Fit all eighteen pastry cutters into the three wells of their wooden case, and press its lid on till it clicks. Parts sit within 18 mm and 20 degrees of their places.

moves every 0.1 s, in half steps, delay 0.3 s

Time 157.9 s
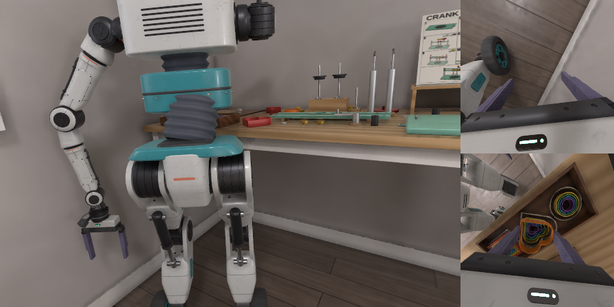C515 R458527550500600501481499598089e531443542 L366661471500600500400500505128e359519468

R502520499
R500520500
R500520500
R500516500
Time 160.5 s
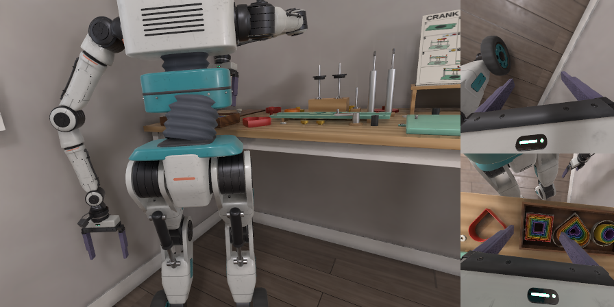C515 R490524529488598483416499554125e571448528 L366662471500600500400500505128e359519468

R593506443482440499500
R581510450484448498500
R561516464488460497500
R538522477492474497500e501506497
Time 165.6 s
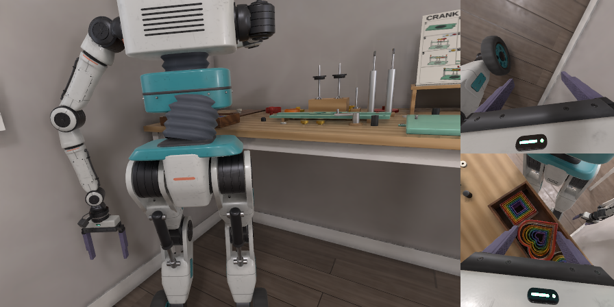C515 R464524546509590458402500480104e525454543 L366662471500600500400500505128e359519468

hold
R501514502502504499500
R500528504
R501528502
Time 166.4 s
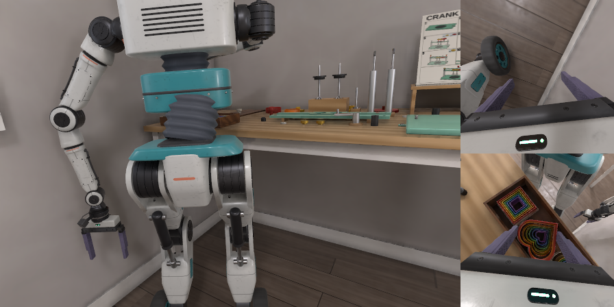C515 R464530546508591459402501482104e526457543 L366661471500600500400500505128e359519468

R500520500
R500516500
R500512500
R500508500
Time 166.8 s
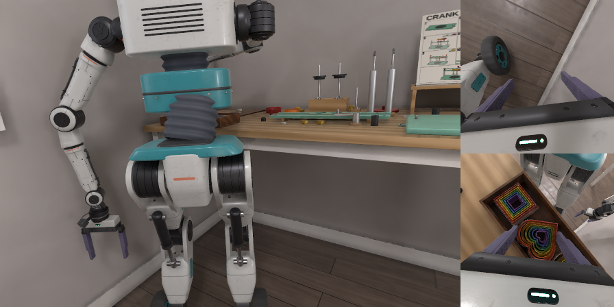C515 R464534546508591459402501482104e526459543 L366661471500600500400500505128e359519468

hold
hold
R500500500500500500509
hold
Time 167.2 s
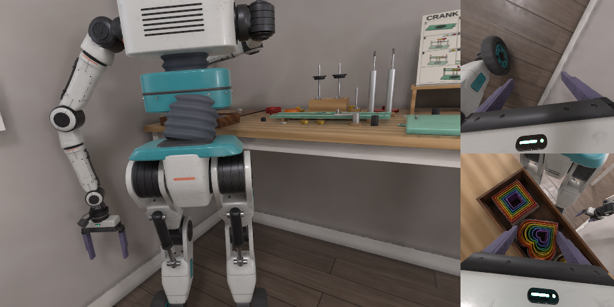C515 R464536546508591459402501482104e525460543 L366661471500600500400500505128e359519468

hold
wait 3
R500492500
R500476500
R510456502502502499497
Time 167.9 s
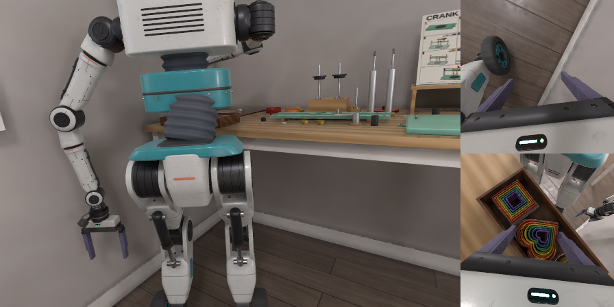C515 R464536546508591459402501482113e525460543 L366661471500600500400500505128e359519468

R526442506504506500500
R552448510505510502500
R579468517507512501497
R591484520509514501500
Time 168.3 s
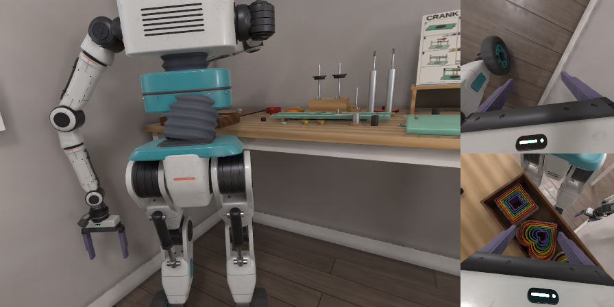C515 R464531546508591460401501483113e527457543 L366662471500600500400500505128e359519468

R596494520509516501497e597480472
R598500521509516501500
R600500521510516498497
R600500521510516498500
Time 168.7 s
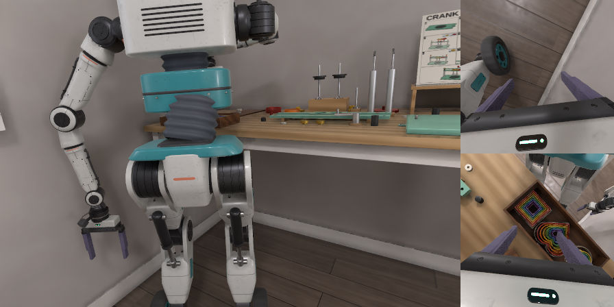C515 R480523550503594465400500492107e545452541 L366661471500600500400500505128e359519468

R598502521510516498497
R598502521510516498500
R598500521510514498497e565492449
R600500521510514498500
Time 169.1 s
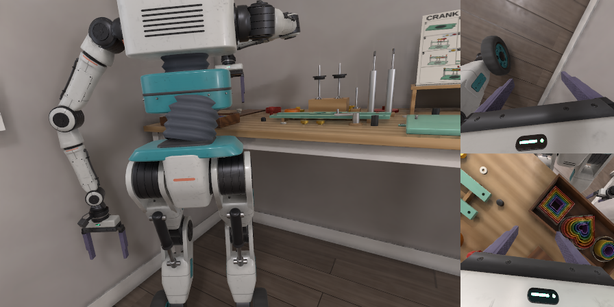C515 R502523555499596473400500505101e565449532 L366661471500600500400500505128e359519468

R600502521509516496500
R598502521511516495500
R598500521512516497500
R600500521510516498500
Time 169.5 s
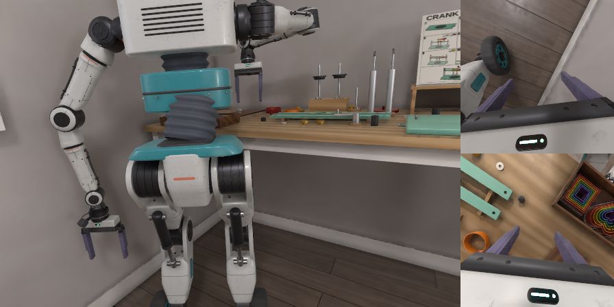C515 R523523559497598481401500517095e580449521 L365661471500600500400500505128e359519468

R600500521509516496500
R598504521510516493500
R596506520510516493500e521500463
R588510517509514496500e517502469
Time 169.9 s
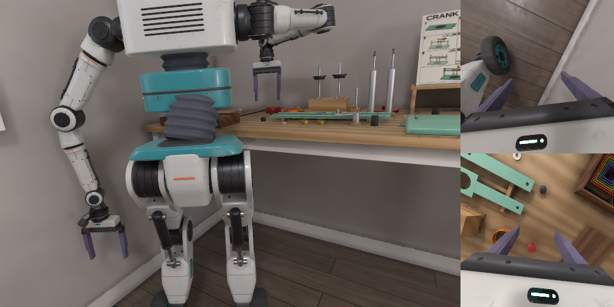C515 R546523564496599489404499529095e590450509 L366661471500600500400500505128e359519468

R573516515507510497500e512506477
R552522510505508496500
R529526507503506497500
R512522503
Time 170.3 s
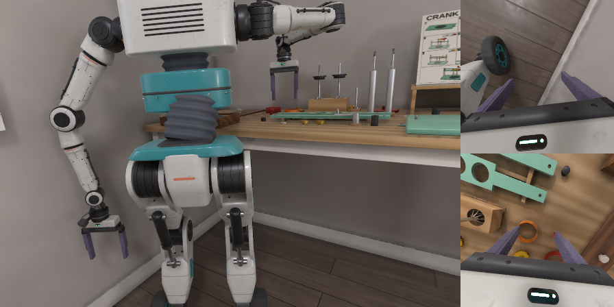C515 R564524568498600496408500539095e595451501 L366661471500600500400500505128e359519468

R505512502502500499500
R501504502502500499500
R499502498
hold
